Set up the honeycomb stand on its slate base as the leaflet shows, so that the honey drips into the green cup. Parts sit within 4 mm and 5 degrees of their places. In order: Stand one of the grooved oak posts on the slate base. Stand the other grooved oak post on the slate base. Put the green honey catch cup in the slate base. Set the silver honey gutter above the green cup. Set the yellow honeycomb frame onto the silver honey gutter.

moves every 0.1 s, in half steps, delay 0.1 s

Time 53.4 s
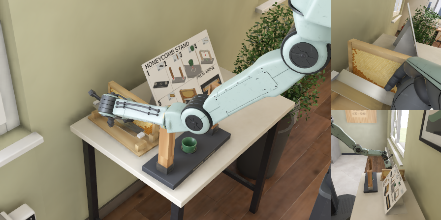C538 R467789604474591531570496571032t519520649i520590650m508552580r487549571e537717524

R500492500m500501497r500501497
hold
hold
R500488500502498500500t501508499m500501499r500502499
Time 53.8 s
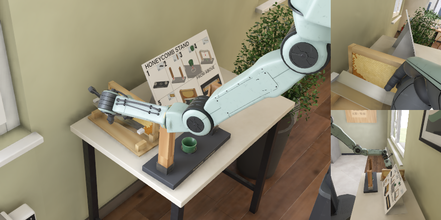C538 R467786604474591531570496571033t519520649i520590650m508553576r487550568e538718523

R500474498502494500500
R503456494500488500500
R503438490500484500500
R508430487500480500500
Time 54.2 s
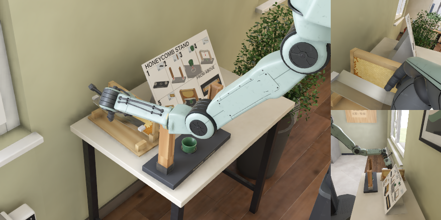C538 R468779603472591530566496575033t519520649i520590650m508554575r487552567e544722521

R510430483500476500500
R514432479500472500500
R521432478500470500500
R527430477500468498500
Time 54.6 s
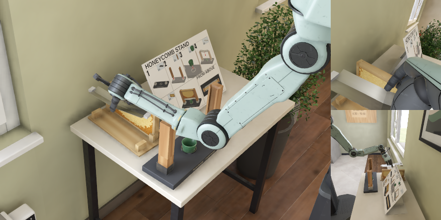C538 R470763599467591523549496587033t519520649i520590650m508554575r487552567e554728516

R533432475500464498500
R541434474500462500500
R551436475500460500500
R563440477500456500500
